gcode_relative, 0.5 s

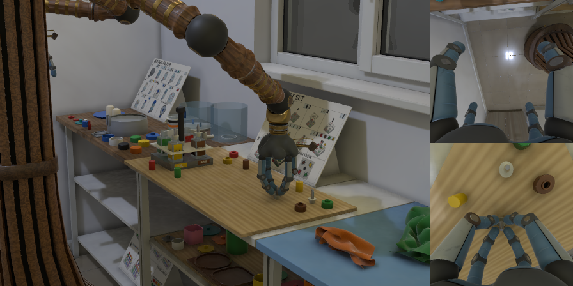R 578 -479 47, 0 0 -100, -100 1 0, 22, tips 0 -21 179, 21 0 179, 0 21 179, -21 0 179. L 111 654 310, 0 1 -100, 66 -75 0, 195, tips 0 110 179, 110 0 179, 0 -110 179, -110 0 179. Base. Camera -548 -2062 698, 48 84 -25, 87 -49 0

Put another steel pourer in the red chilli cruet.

T1 G91 G1 X0.0 Y0.0 Z0.0 A0.0 B0.0 C0.0 S0.0
T1 M100 (thumb) 0.0 7.3 0.1
T1 M100 (index) -8.6 0.0 -0.1
T1 M100 (middle) 0.0 -8.3 -0.1
T1 M100 (ring) 7.7 0.0 0.0
